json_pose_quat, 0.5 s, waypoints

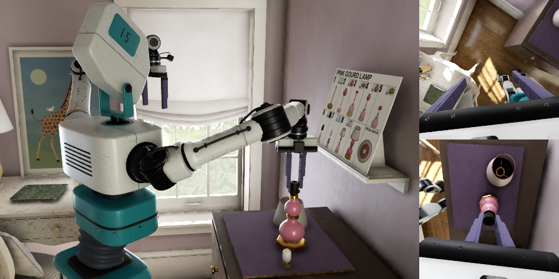R 522 -350 1085, 0 0 -100, 72 -70 0, 30. L 438 314 1296, 0 0 -100, 0 -100 0, 128. Base. Camera -515 -1009 1544, 67 70 -25, 72 -70 0
{"right": {"position": [0.522, -0.350, 1.085], "rotation": [0.002, 0.921, 0.390, 0.001], "gripper": 0.030}, "left": {"position": [0.438, 0.314, 1.296], "rotation": [0.000, 1.000, 0.000, -0.001], "gripper": 0.128}, "base": [0.000, 0.000, 0.000]}

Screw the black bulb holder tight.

{"right": {"position": [0.522, -0.352, 1.085], "rotation": [0.001, 0.920, 0.391, 0.000], "gripper": 0.040}, "left": {"position": [0.437, 0.314, 1.295]}}
